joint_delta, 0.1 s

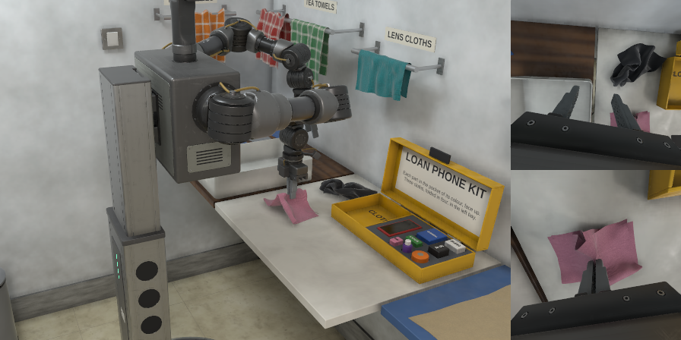R joints 85 -15 -113 80 -68 -1 0, 432 82 838, 0 0 -100, 11 -99 0, 3. L joints 103 34 -111 96 -65 -3 -37, 606 258 982, 25 -4 -97, -16 -99 0, 60. Torso joints 769. Base. Camera -403 -1389 1648, 39 83 -39, 90 -43 1

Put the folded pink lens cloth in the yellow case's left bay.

R510502509508492506505503 B500500500
